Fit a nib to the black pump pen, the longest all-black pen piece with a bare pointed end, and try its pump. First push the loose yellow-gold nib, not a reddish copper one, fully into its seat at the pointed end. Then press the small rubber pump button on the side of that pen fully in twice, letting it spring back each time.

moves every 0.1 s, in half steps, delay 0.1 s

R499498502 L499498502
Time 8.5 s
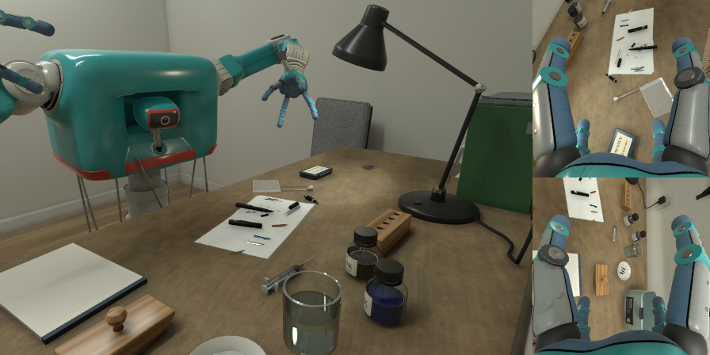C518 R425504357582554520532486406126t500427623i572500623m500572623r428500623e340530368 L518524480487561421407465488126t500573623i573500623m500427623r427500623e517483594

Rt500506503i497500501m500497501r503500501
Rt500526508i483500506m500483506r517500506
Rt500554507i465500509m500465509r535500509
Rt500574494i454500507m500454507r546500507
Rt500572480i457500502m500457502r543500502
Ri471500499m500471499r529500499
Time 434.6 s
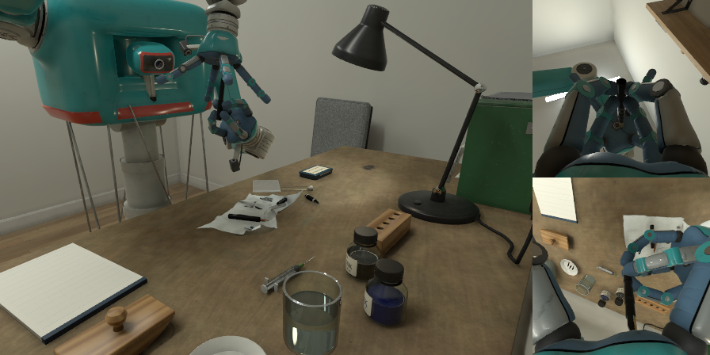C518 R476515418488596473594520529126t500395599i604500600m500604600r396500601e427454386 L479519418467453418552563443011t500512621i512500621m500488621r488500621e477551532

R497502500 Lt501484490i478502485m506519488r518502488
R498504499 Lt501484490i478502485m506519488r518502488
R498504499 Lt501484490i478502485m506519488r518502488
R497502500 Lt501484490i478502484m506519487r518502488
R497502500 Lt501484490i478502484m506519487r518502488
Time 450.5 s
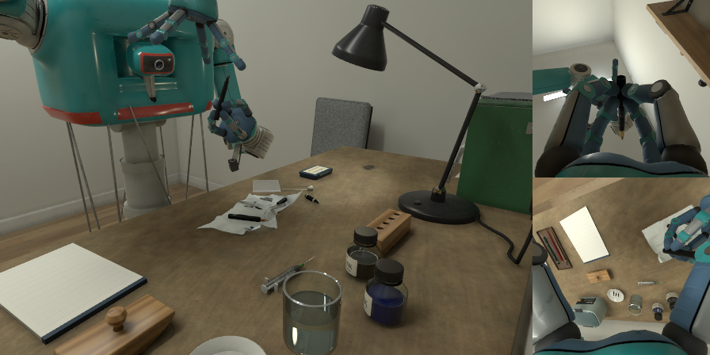C518 R464498407473596494594524475126t500395599i604500600m500604600r396500601e414439380 L479519418467453418551564443008t500510620i512500621m500489620r489500621e478552532

R467508471507534501500 Li469497472r530497476
R469510475508534499500e457504474 Li469497472r530497475
R471512479508536499500 Lt500484490i469497472r530497475
R471512479507536501500 Li469497472r530497475
R472516480509534502500 Li469497472r530497475
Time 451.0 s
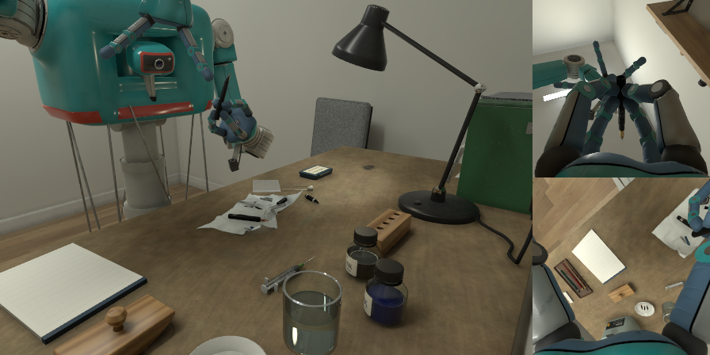C518 R456501401474596509582526449126t500395599i604500600m500604600r396500601e402441372 L479519418467453418551564443008t500510620i512500621m500489620r489500621e478551532

R476518486510534500500e460524476 Li469497472r530497475
R476520489508536499500 Li469497472r530497475
R476522491508536499500 Li469497472r530497475
R478522495507534501500 Li469497471r530497475
R480524497507534501500 Li469497471r530497475
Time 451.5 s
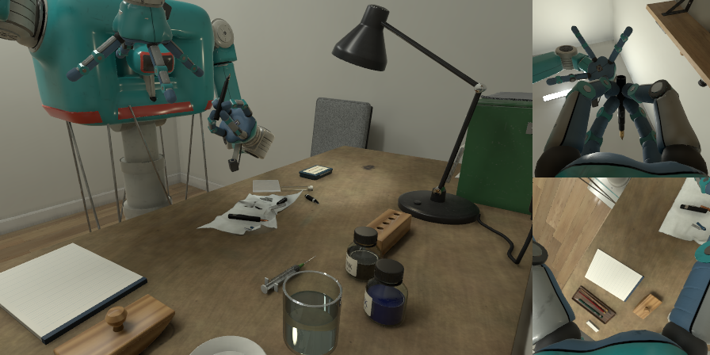C518 R449507397481595526558532425126t500395599i604500600m500604600r396500601e390446366 L479519418467453418551564443008t500510620i512500621m500489620r489500621e478551532

R481526498508534499500 Li469497471r530497475
R480526499508536499500 Li469497472r530497475
R480526499507536501500 Li469497472r530497475
R481526498507536501500 Lt500485491i469497472r530497475
R481526498508534499500 Li469497472r530497475
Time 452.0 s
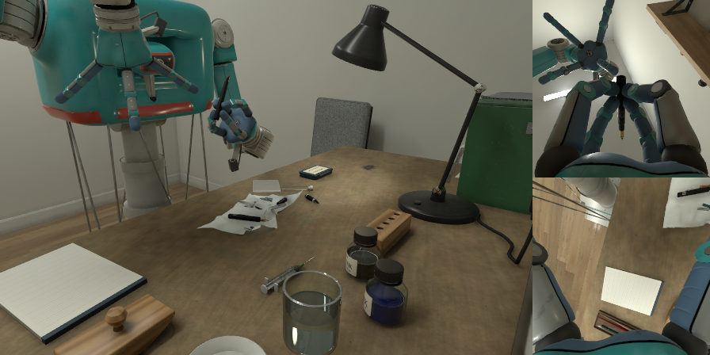C518 R444515397491592537531538413126t500395599i604500600m500604600r396500601e380450363 L479519418467453418551564443008t500510620i512500621m500489620r489500621e478551532

R478526498508534499500 Li469497472r530497475
R478526498508534499500e458508498 Li469497471m500530475r530497475
R480526499508536499500e462504500 Li469497471r530497475
R480526499507536501500 Li469497471r530496475
R480526499507534501500 Li469497471r530496475
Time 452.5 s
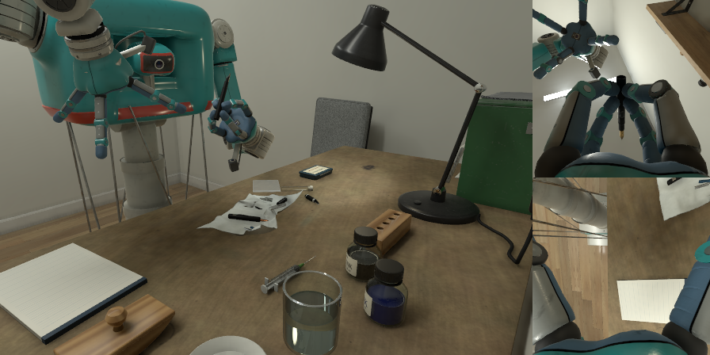C518 R439523397506589545501545411126t500395599i604500600m500604600r396500601e369453362 L479519418467453418551564443008t500510620i512500621m500489620r489500621e478552532

R480526499508534499500 Li469497471r530496474
R480526499508536499500 Li469497471r530496474
R480526499508536499500 Li469497471r530496474
R480526499507534501500 Li469497471r530496474
R480526499506534499500 Li469496471r530496474
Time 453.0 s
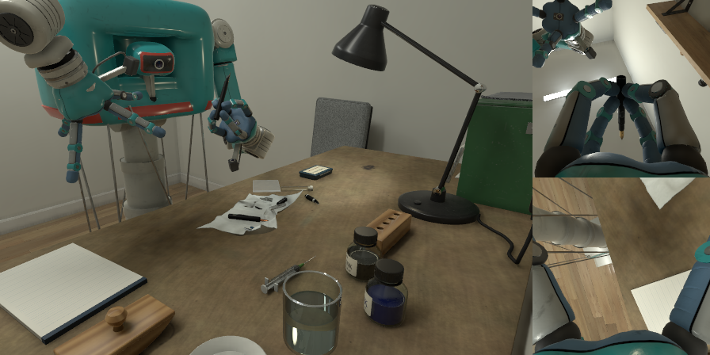C518 R434531396521585547472552419126t500395599i604500600m500604600r396500601e358456363 L479519418467453418551564443008t500510620i512500621m500489620r489500621e478551532

R480526499507534498500 Lt500486491i469496471r530496474
R480524499508534499500 Li469496471r530496475
R483522499507530501500 Lt500486492i469496471r530496475
R487518500504524501500 Li469496471r530496474
R492512501503516500500 Li469496471r530496474
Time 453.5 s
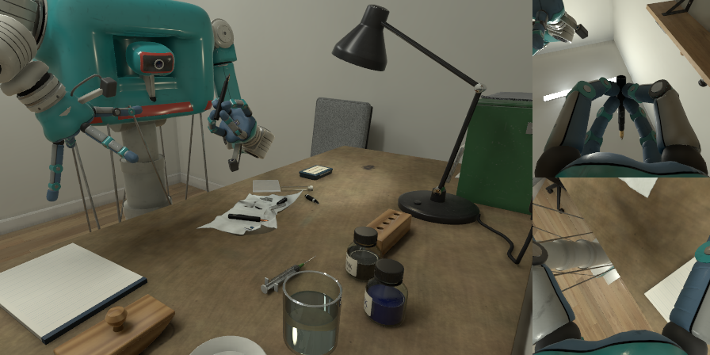C518 R430538396536582544449557435126t500395599i604500600m500604600r396500601e349458364 L479519418467453418551564443008t500510620i511500621m500489620r489500621e478551532

R494504501503508500500 Li469496471r530496474
R497500500 Li469496471r530496474
Li469496471r530496474
Li469496471r530496474
Rt500501501m500501499r499500499 Li469496471r530496474
Rt500516515i492500509m500491509r509500509 Li469496471r530496474
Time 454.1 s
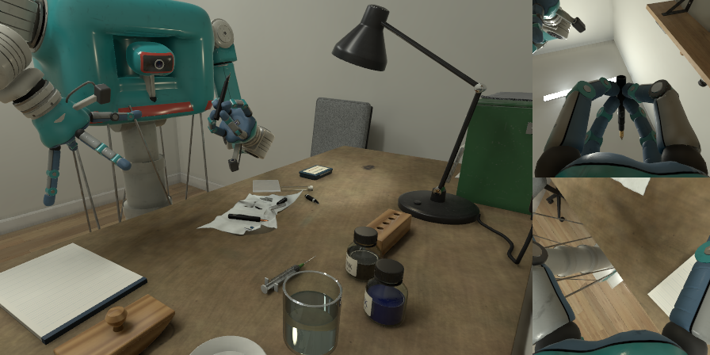C518 R429540396538582543446558439126t500395599i604500600m500604600r396500601e347458365 L479519418467453418551564443008t500510620i511500621m500489620r489500621e478551532

Rt500544530i464500526m500464526r535500526 Li469496471m499530475r530496474
Rt500573529i439500531m500439531r561500531 Li469496471m499530475r530496474
Rt500591509i429500523m500429523r571500523 Lt500487492i469496470r530496474
Rt500591482i440500510m500439509r562500510 Li469496471m499530475r530496474
Ri461500501m500462501r536500501 Li469496471m499530475r530496474
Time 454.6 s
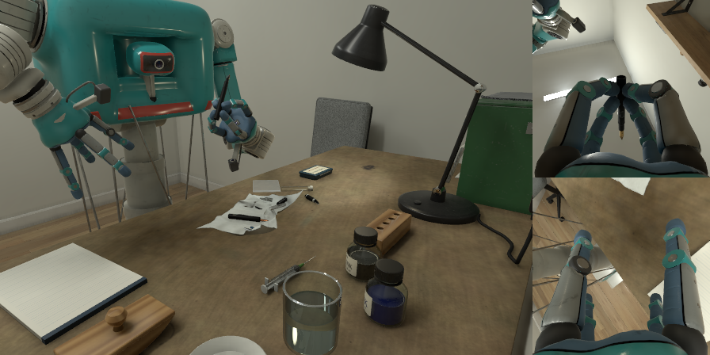C518 R429540396538582543446558439106t500448631i568500626m500568626r432500626e347458365 L479519418467453418551564443008t500510620i511500621m500489620r489500621e478551532

Rt500527486i487500499m500488499r513500499 Lt500487493i469496471m499530475r530496474
Rt500505497i492500496m500494497r507500497 Li469496471m499530475r530496474
Rt500494504i493500487m500491487r507500487 Li469496471m499530475r530496474
Rt500488506i495500471m500491472r506500472 Li469496471m499530475r530496474
Rt500482509i500500464m500497464r501500464 Li469496471m499530475r530496474
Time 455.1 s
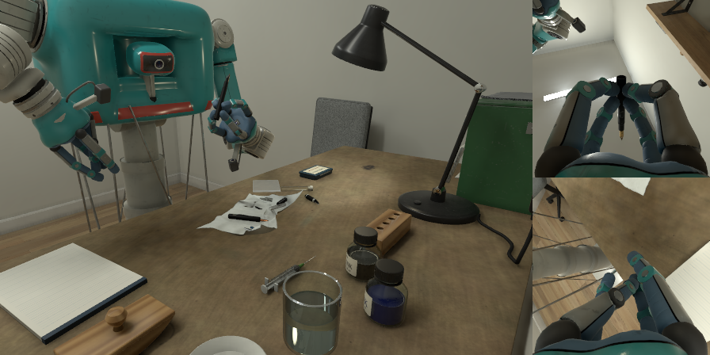C518 R429539396538582543446558439000t500518615i519500631m500523631r480500630e347458365 L479519418467453418551564443008t500510620i511500621m500489620r489500621e478551532

Rt500486507i506500471m500494467r495500471 Li469496471m499530475r530496474
Rt500492504i507500485m500497477r493500484 Li469496471r530496474
Rt500496501i505500495m500503492 Li469496471r530496474
Ri503500498r497500498 Li469496471r530496474
Rm500502499 Lt500489494i470496473m499528477r528495476
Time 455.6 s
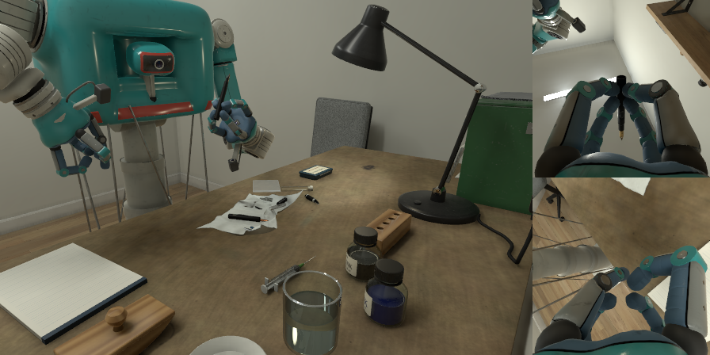C518 R429539396538582543446558439001t500503622i518500592m500518592r482500592e347458365 L479519418467453418551564443008t500511620i511500621m500489620r489500621e478551532

Rt500498501 L496500502502502497500t500493497i473495478m499525481r525495481
L495502503504506495500t500495498i476495480m499522484r523495483
L493504502506508492500t500496499i478495483m499520486r521494486
L490504503507510491500t500497499i479494484m499519487r519494487
L486506504511514486500i480494486m499518489r518494488
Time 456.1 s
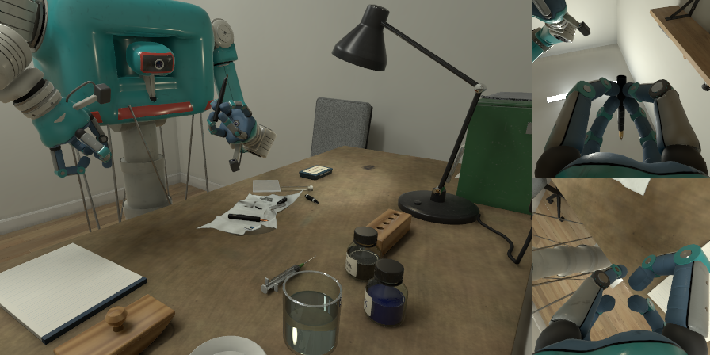C518 R429539396538582543446558439006t500500623i519500591m500519591r481500591e347458365 L478520419462457418551564443009t500511621i512500621m500489620r488500621e481551533

L483510505515518484500t500497499i481494487m499517490r517494489
L483512505516520482500i482495487m499516490r517494489
L482514506518520481500i483495488m499516490r517494489
L481514505518520481500t500497499i483495488m499516490r516494489
L482514506518520481500i484495489m499515490r516494490
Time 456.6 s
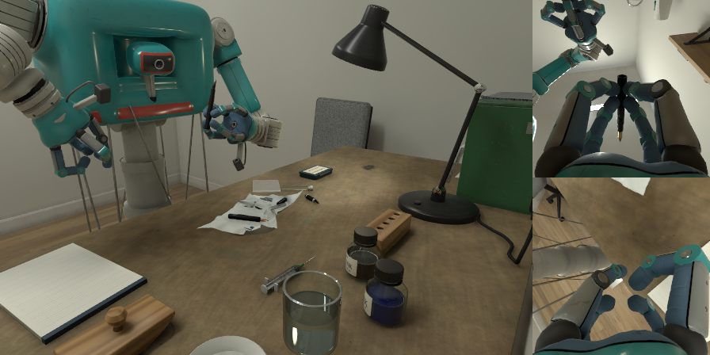C518 R429539396538582543446558439006t500500623i519500591m500519591r481500591e347458365 L473524420444475421552564444010t500512621i511500621m500489621r488500621e497545534

L483514505518518481500i484495489m499515490r516494490
L483514505519516479500i484495489m499515490r516494490
L483514505519516479500i484495489m499515490r516494490
L485514506519514479500i484495489m498515490r516494490
L487514507522512479500i484495489m498515490r516494490
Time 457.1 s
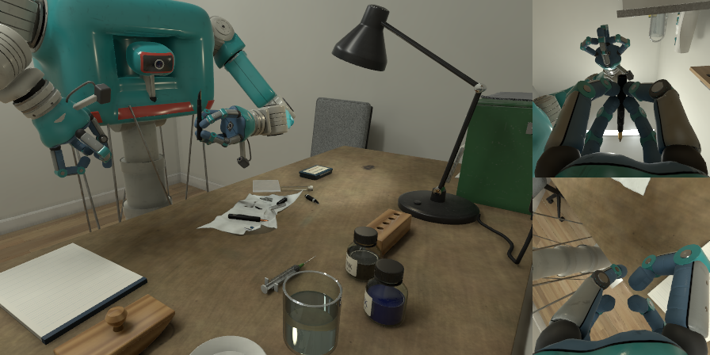C518 R429539396538582543446558439006t500500623i519500591m500519591r481500591e347458365 L469530421430500429554564446010t500512622i511500621m500489621r488500621e513534531

L488516508522510479500i485495489m498515490r516494490e543452481
L488516508523510477500i485495489m498515490r516494490e537452479
L488516508521508476500i485495489m498515490r516494490e535446475
L489516507521506476500t500498499i485495489m498515490r516494490
L489518507523506477500i485495490m498515490r516494490
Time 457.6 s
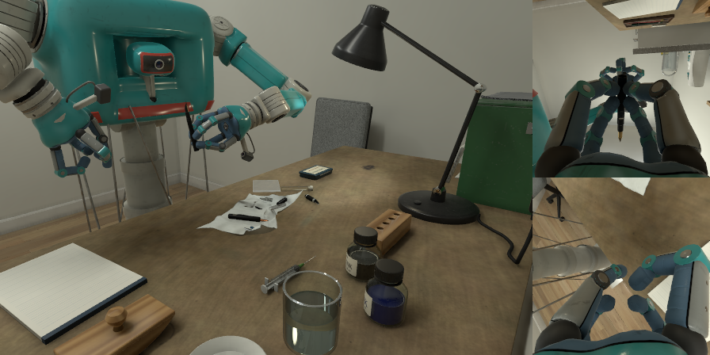C518 R429539396538582543446558439006t500500623i519500591m500519591r481500591e347458365 L466535423427529439563562454010t500512621i512500621m500489621r488500621e524520526

L489518507523506477500i485495490m498515490r516494490
L489518507523506477500i485495490m498515490r516494490
L491518508521506476500i485495490m498515490r516494490
L491516508521506476500i485495490m498515490r516494490
L491516508521504476500i485495490m498515490r516494490
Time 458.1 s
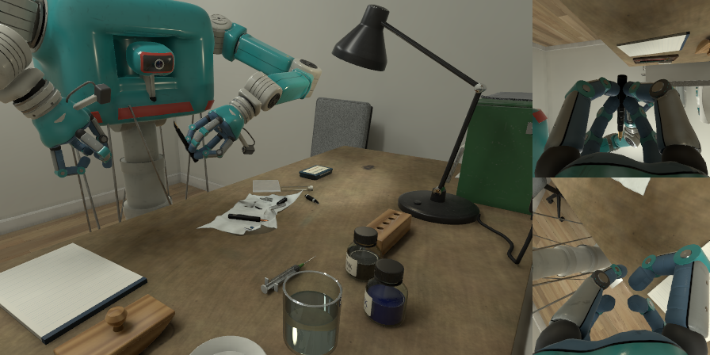C518 R429540396538582543446558439006t500500623i519500591m500519591r481500591e347458365 L464542425433556451574556463010t500512621i512500621m500489621r488500621e530506517

L491518508521502476500i485495490m498515490r516494490
L491518508520500475500i485495490m498515490r516494490
L491518508520500475500i485495490m498515490r516494490
L493518509520498475500i485495490m498515490r516494490
L494518511518498474500i485495490m498515490r516494490
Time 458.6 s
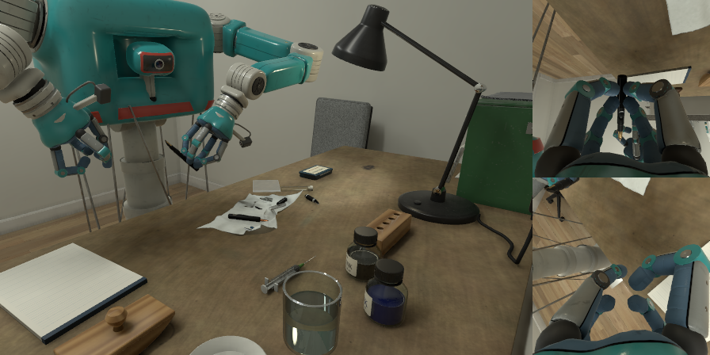C518 R429539396538582543446558439006t500500623i519500591m500519591r481500591e347458365 L462548428448578466585545472010t500512621i512500621m500489621r488500621e529495505

L494518511518498474500i485495490m498515490r516494490
L494518511518496474500i486495491m498515490r516494490
L495518509517494472500i486495491m498515490r516494490
L495518509515494471500i486495491m498515490r516494490
L495518509515492471500i486495491m498515490r516494490
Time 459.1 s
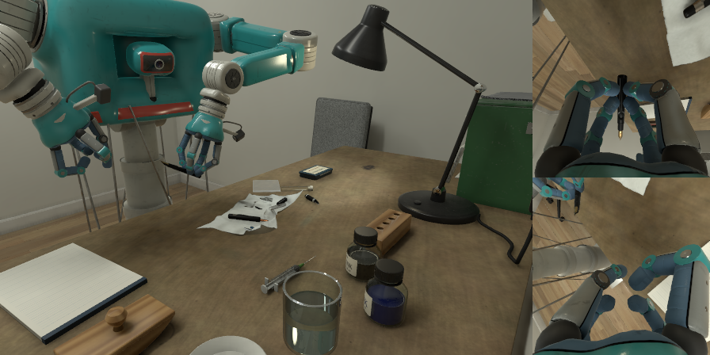C518 R429540396538582543446558439006t500500623i519500591m500519591r481500591e347458365 L461554431470593479595526482010t500512621i512500621m500488621r488500621e524488494

L496520512517492472500i486495491m498515490r516494490
L496518512515494474500i486495491m498515490r516494490
L497518510514494473500i486495491m498515490r516494490
L497520510515494471500i486495491m498515490r516494490
L495522509515494474500i486495491m498515490r516494490
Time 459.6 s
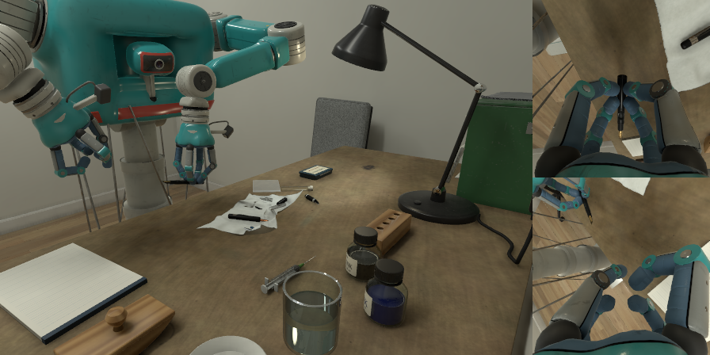C518 R429539396538582543446558439006t500500623i519500591m500519591r481500591e347458365 L461560433497600492600502491010t500512621i512500621m500488621r488500621e514484483

L495526506511496483500i486495491m498515490r516494490
L498530503503498492500i486495491m498515490r516494490
L500526503i486495491m498515490r516494490
L499520502500500500500i486495491m498515490r516494490
L499510502i486495491m498516490r516494490
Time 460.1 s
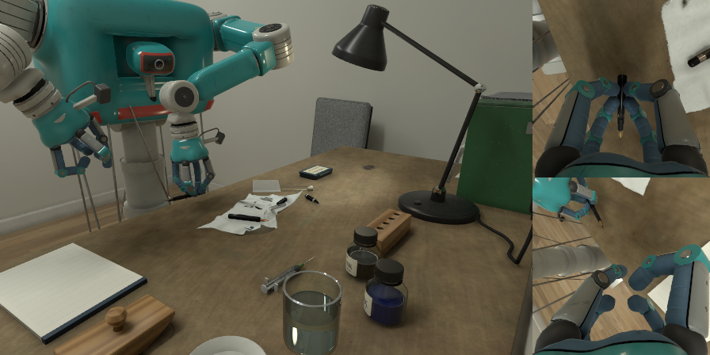C518 R429539396538582543446558439006t500500623i519500591m500519591r481500591e347458365 L461567435511599500599489494010t500512621i512500621m500488621r488500621e506487478

Li486495492m497516491r516494490
Li487495492m497516491r516494490
Li487495492m497516490r516494490
L497498500i487495492m497516490r516494490
L500506500504498508500i487495492m497516490r516494490
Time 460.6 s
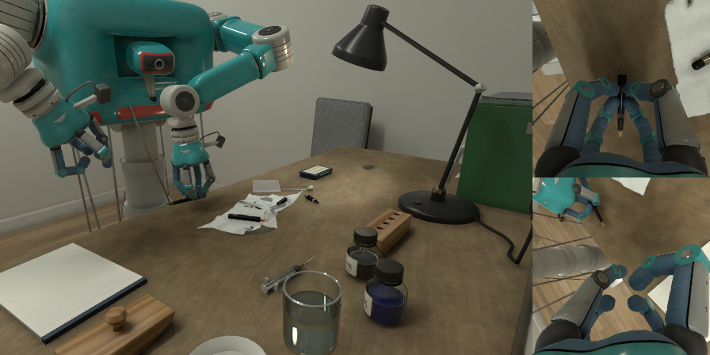C518 R429539396538582543446558439006t500500623i519500591m500519591r481500591e347458365 L461569435510599500599490494010t500512621i512500621m500489621r488500621e506488478

L500514500507494513500i487495492m497516490r516494490
L500516500i487495492m497516490r516494490
L499512502i487495492m497516490r516494490
L499508502500500500500i487495492m497516490r516494490
L500506500i487494492m497516490r516494490
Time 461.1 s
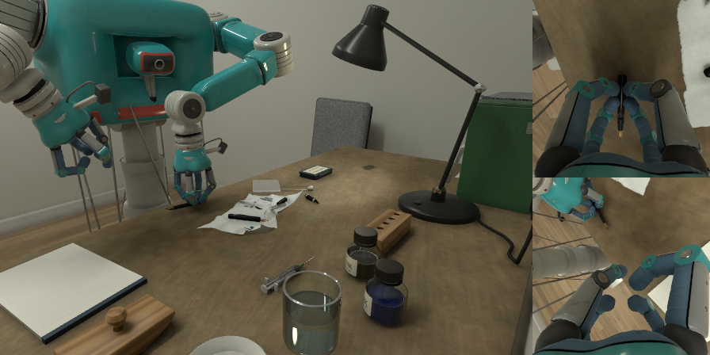C518 R429540396538582543446558439006t500500623i519500591m500519591r481500591e347458365 L461572435504600503600496496010t500512621i512500621m500489621r488500621e507491479

L500506500i487494492m497516490r516494490
L499504502i487494492m497516490r516494490
Li487494492m497516490r516494490
Li487494492m497516489r516494489
Li487494492m497516489r516494489
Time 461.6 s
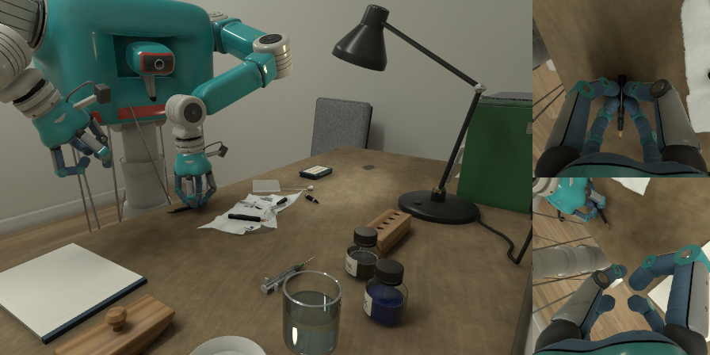C518 R429539396538582543446558439006t500500623i519500591m500519591r481500591e347458365 L461574435504600504600496496010t500512621i512500621m500489621r488500621e506493480

Li487494492m497516489r516494489
Li487494492m497516489r516494490
L499500502i488494492m497516489r516494490
Li488494492m497516490r516494490
L499500502i488494492m497516490r516494490
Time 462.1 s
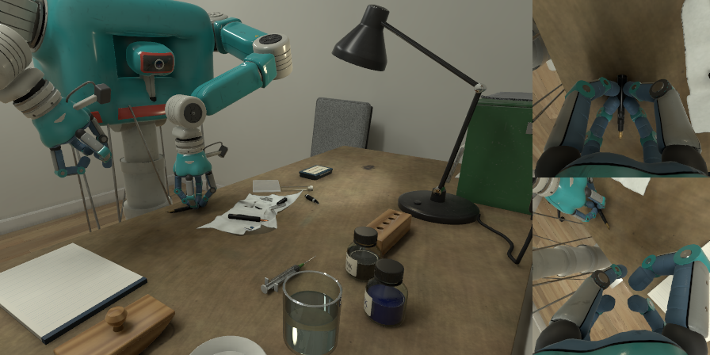C518 R429539396538582543446558439006t500500623i519500591m500519591r481500591e347458365 L461575435504600504600496496010t500512621i512500621m500489621r488500621e506493480

Li488494493m497516490r516494490
Li488494493m497516490r516494490
Lt499498499i488494492m497516489r516494490
L498498499t499498499i488494492m497516489r516494490
L498500499i488494492m497516489r516494490
Lt499498500i488494493m497516490r516494490
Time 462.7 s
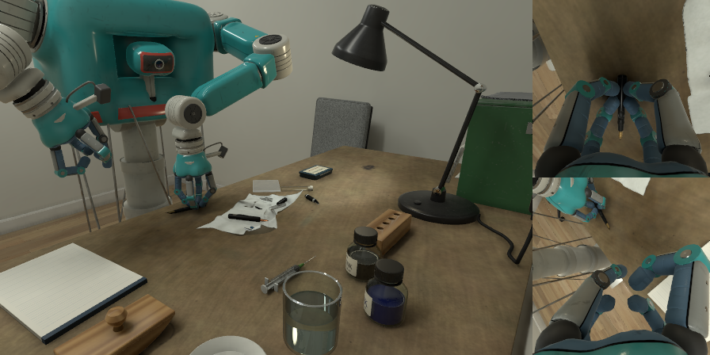C518 R429539396538582543446558439006t500500623i519500591m500519591r481500591e347458365 L461575435504600504600496496010t500512621i512500621m500489621r488500621e506493479

L500500503t499498500i488494493m497516490r516494490
Lt499498500i488494493m497516490r516494490
Li488494493m496516490r516494490
L500500500t499498499i488494493m496516489r516494490
Lt499499500i490494494m496515491r514495492
L499500502498500503500i492495496m496512493r512496494
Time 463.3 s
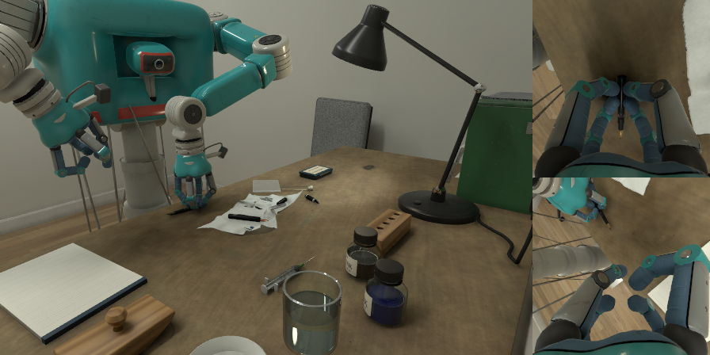C518 R429539396538582543446558439006t500500623i519500591m500519591r481500591e347458365 L461575435504600504600496496010t500512621i512500621m500488621r488500621e506493479

L499500502495500506500t500501501i494495497m497510494r510496495
L502500501491500511500i495496498m497509495r508496496
L503500502487500513500i496496498m497508496r507497496
L502500504487500513500i497496498m497507496r507497496
L502500504487500513500t500502501i497496499m497507497r506497497
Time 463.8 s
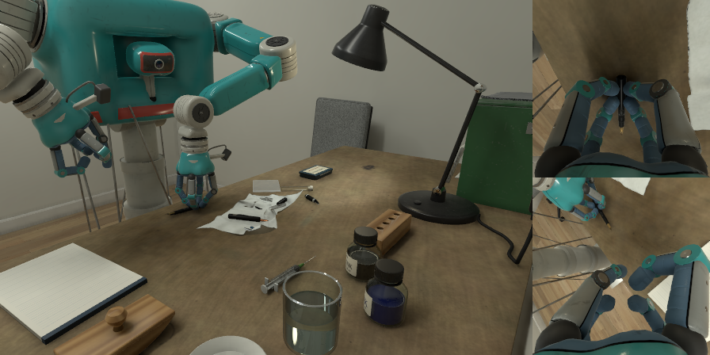C518 R429539396538582543446558439006t500500623i519500591m500519591r481500591e347458365 L461575435496600496600503496011t500512621i512500621m500488621r487500621e510494483

L502500504488500516500i498497499m497506497r506497497e529504525
L502500504488500516500i498497499m498506497r506497497
L502500504487500513500i498497499m498506496r506497497
L502500504490500510500i499497500m498506497r506497497
L500500503495500506500i499497500m498506497r506497497
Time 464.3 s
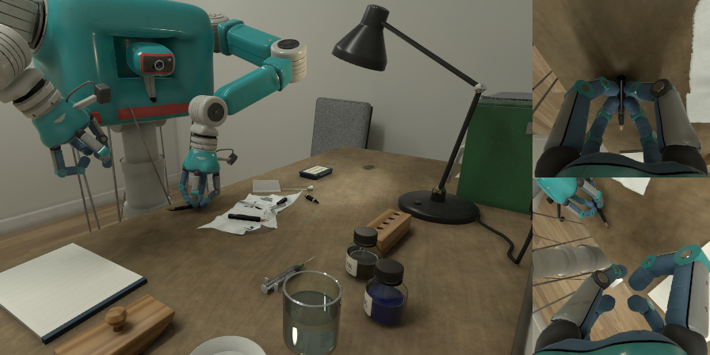C518 R429539396538582543446558439006t500500623i519500591m500519591r481500591e347459365 L462574435484598485599515495012t500513621i512500621m500488621r487500621e517495489

Li499497500m498506497r506498497
Li499497500m498506497r505498497
Li499497500m498506497r505498497
R500498503 Li499497500m498506497r505498497
R504504511 Li499497500m498506497r505498497
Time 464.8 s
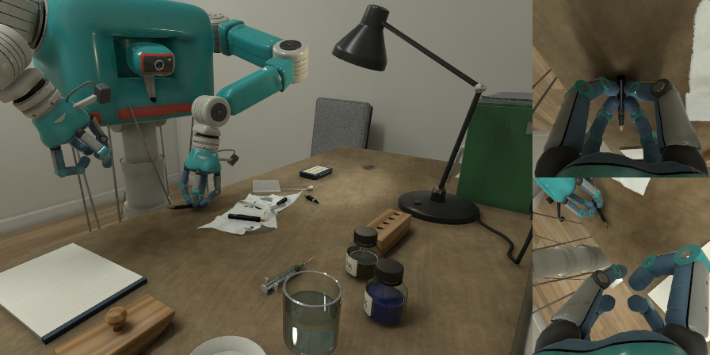C518 R429539396538582543446558439006t500500623i519500591m500519591r481500591e347459365 L462574435483597484598517494012t500513621i512500621m500488621r487500621e518495491

R509510520497498500500 Li499497500m498505497r505498497
R515516530496496502500e540498488 Li499497500m498505497r505498497
R521520537496494502500e550504486 Li499497500m498506497r506498497
R527528547498492503500e568514485 Li499497500m498506497r506498497
R529534556496492505500e581516485 Li499497500m498506497r506498497
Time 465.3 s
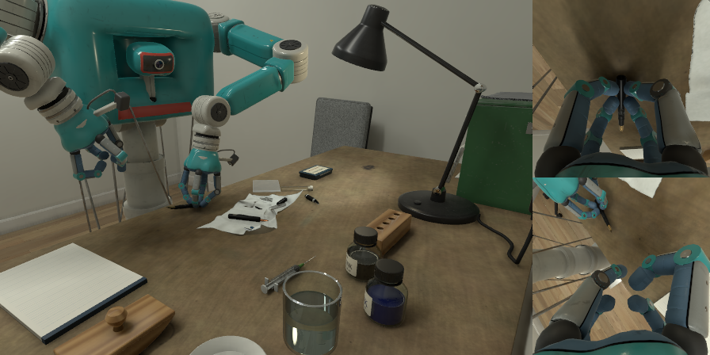C518 R433544403536583543447555435006t500500623i519500591m500519591r481500591e354459363 L462574435483597484598517494012t500513621i512500621m500488621r487500621e518495491

R532534559495492503500 Li499497500m498506497r506498497
R532536559495492503500 Li499497500m498506497r506498497
R533538552495494503500 Li500497500m498506497r506498497
R534540547498496503500 Li500497500m498506497r506498497
R536542541499498502500 Li500497500m498506497r506498497
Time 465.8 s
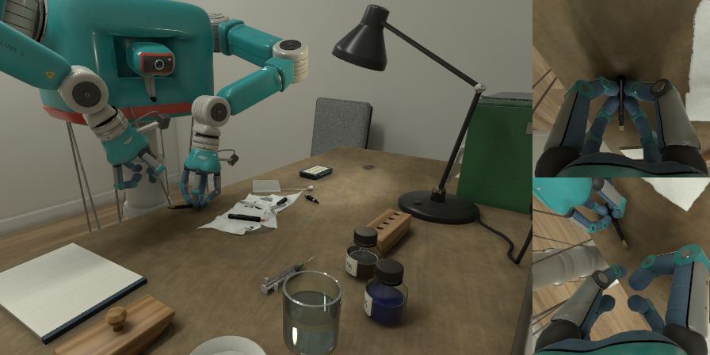C518 R442555418529586541450550429006t500500623i519500591m500519591r481500591e377466360 L462574435483597484598517494012t500513621i513500621m500488621r487500621e518495491

R534542537 Li500497500m498506497r506498497
R529532528e526556505 Li500497500m498506497r506498497
R522524520e509556505 L499502502i500497501m498506497r506498497
R514518514e502546504 Lt500501501i500498501m498506497r506498497
R510512510e502532504 Li500498501m498506497r506498497
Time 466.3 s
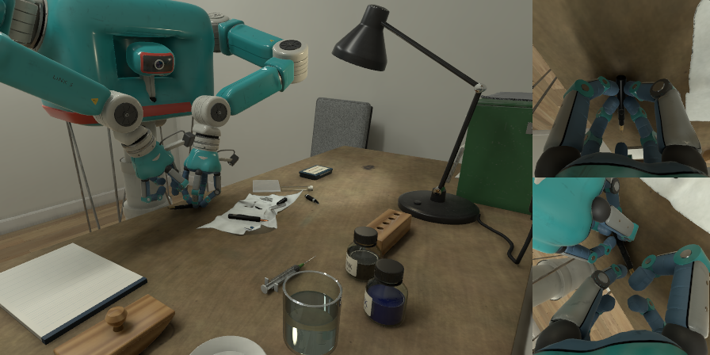C518 R450565426528587541450550429006t500500623i519500591m500519591r481500591e389480362 L462574435483597484598517494012t500513621i513500621m500488621r487500621e518495491

Li500498500m498506497r506498497
R502500501 Li500498500m498506497r506498497
Li500498500m498506497r506498497
Li500498501m498506497r506498497
R499498502500498500500 Li500498501m498506497r506498497
R502506504496498502500 Li500498501m498506497r506498497
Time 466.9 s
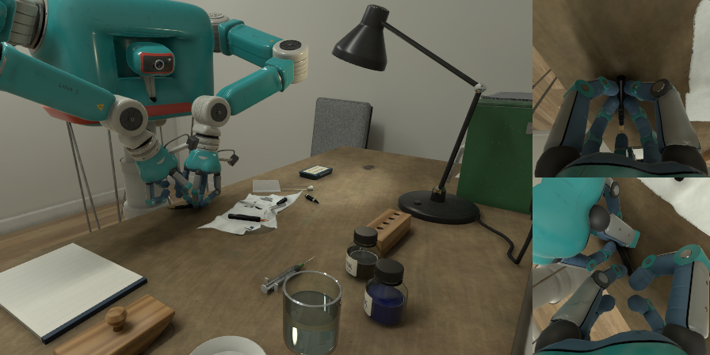C518 R451566427529587541451550429006t500500623i519500591m500519591r481500591e389484363 L462574435483597484598517494012t500513622i513500621m500488621r487500621e518495491

R505514507495496503500e511522506 Li500498500m498506497r506498497
R503516505e503526505 Lt499500500i500498500m498506497r506498497
R500514500497500500500e495526503 Li500498500m498506497r506498497
R498510499e490524503 Li500498501m498506497r506498497
R497508500500500500500e489520501 Li500498501m498506497r506498497
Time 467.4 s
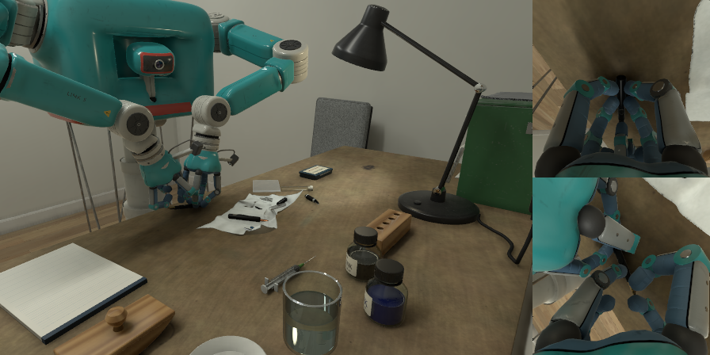C518 R452570428526588539451547426006t500500623i519500591m500519591r481500591e391489364 L462574435483597484598517494012t500513622i513500621m500488621r487500621e518495491

R496506499e489518501 Li500498501m498506497r506498497
R498506499e490518503 Li500498501m498506497r506498497
R498506499 Li500498501m498506497r506498497
R497504500 Li500498500m498507496r507498496
R497504500 Lt500497499i496500498m500504498r504500498
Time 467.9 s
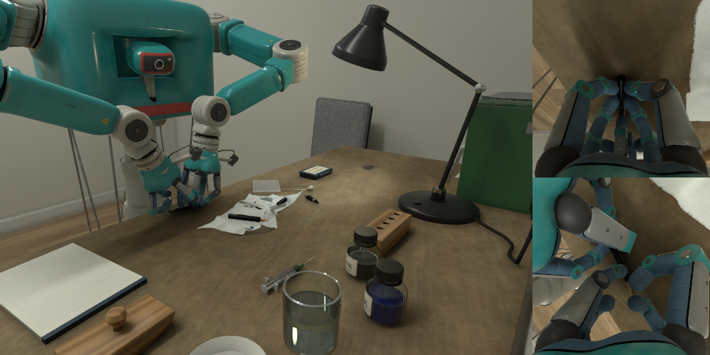C518 R452572428526588539451547427006t500500623i519500591m500519591r481500591e388493364 L462574435483597484598517494013t500514622i513500622m500487621r487500621e518495491

hold
R500500500 Li495500498m500504498r505500498
Lr503500499
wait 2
R499500502
R499502502
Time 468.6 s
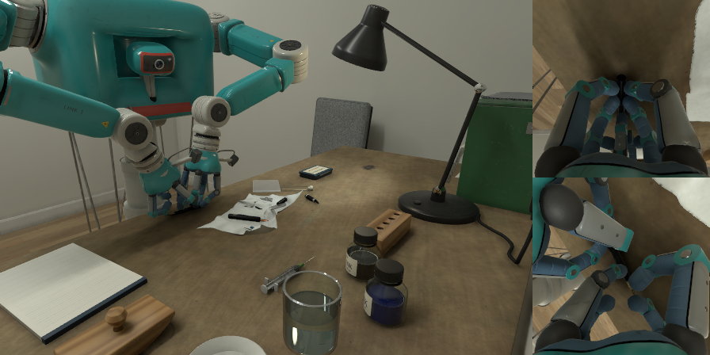C518 R452573428526588539451547427006t500500623i519500591m500519591r481500591e388494364 L462574435482597484598517494011t500513622i512500621m500488621r488500621e518495491

hold
hold
R499494502
R500488503
R505486507
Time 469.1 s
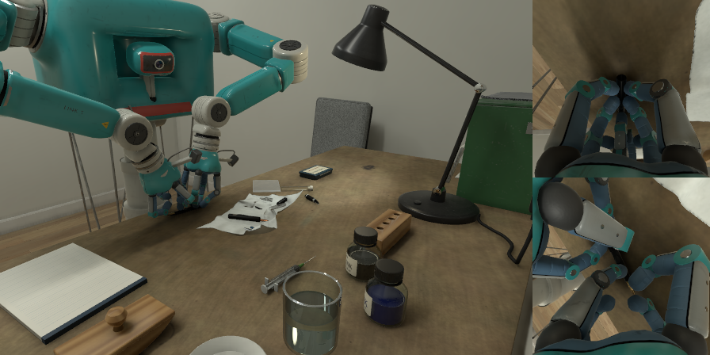C518 R452573428526588539451547427006t500500623i519500591m500519591r481500591e388494364 L462574435482597484598517494011t500513622i512500621m500488621r488500621e518495491

R508490509
R510496510
R510498510
R505500507
R500502503
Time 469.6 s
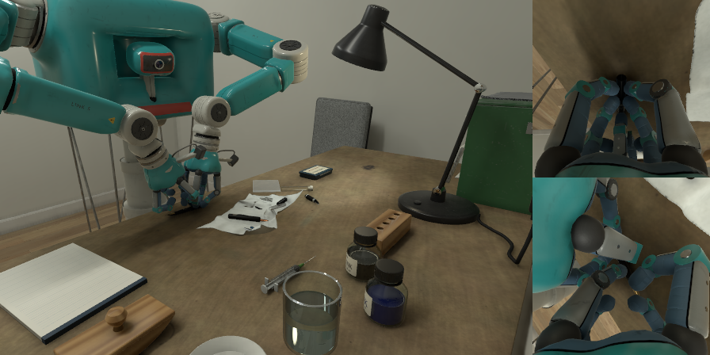C518 R454572430526588539451547427006t500500623i519500591m500519591r481500591e390494365 L462574435482597484598517494011t500513622i512500621m500488621r488500621e518495491

R499502502
hold
R500498500
hold
hold
R500502500 Lt500497498m501502499
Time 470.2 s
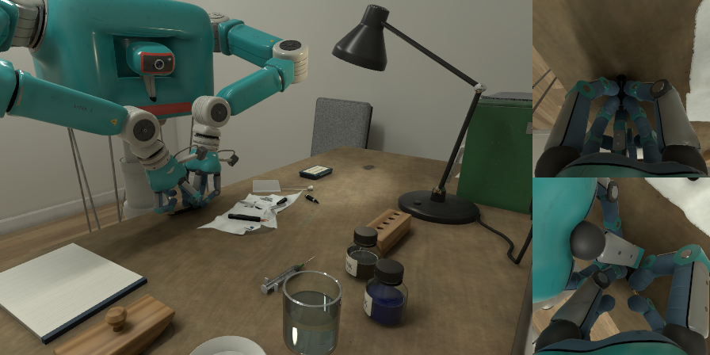C518 R454572430526588539451547427006t500500623i519500591m500519591r481500591e391495365 L462574435482597484598517494011t500513622i512500621m500488621r488500621e518495491

R500504500
hold
R500500500
hold
hold
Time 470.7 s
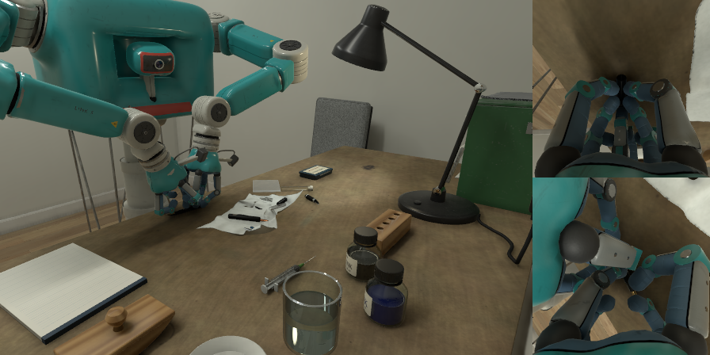C518 R454574430526588539451547426006t500500623i519500591m500519591r481500591e391495365 L462574435482597484598517494011t500513621i512500621m500488621r488500621e518495491

R497500500
R497502500e492512501
hold
hold
R499506502
R499508502
